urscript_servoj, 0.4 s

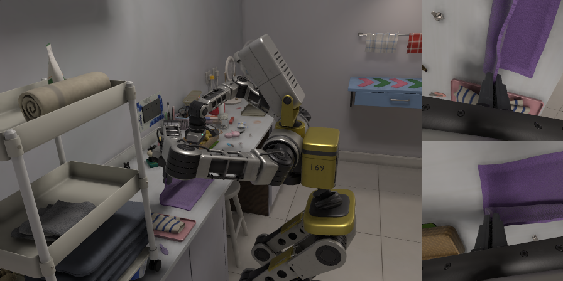R joints 113 20 -102 100 103 -82 -107, 431 -32 869, 15 -1 -99, -7 100 -2, 2. L joints 114 46 -105 108 98 -82 -33, 451 178 865, 17 -2 -98, -98 7 -18, 3. Torso joints 236. Base. Camera -159 1219 1492, 35 -86 -37, -93 -36 -6
servoj([1.9795, 0.3476, -1.7719, 1.7389, 1.7945, -1.4296, -1.8610]) # right
rq_move(249) # right
servoj([1.9927, 0.7959, -1.8289, 1.8892, 1.7177, -1.4273, -0.5756]) # left
rq_move(248) # left
set_torso([0.236])
set_base([0.000, 0.000, 0.0000])

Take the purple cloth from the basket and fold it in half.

servoj([1.9903, 0.3603, -1.7935, 1.9288, 1.6761, -1.3747, -1.7799]) # right
rq_move(255) # right
servoj([2.0170, 0.9010, -1.8836, 2.1284, 1.5447, -1.3307, -0.4207]) # left
rq_move(255) # left
set_base([0.000, 0.000, -0.0002])
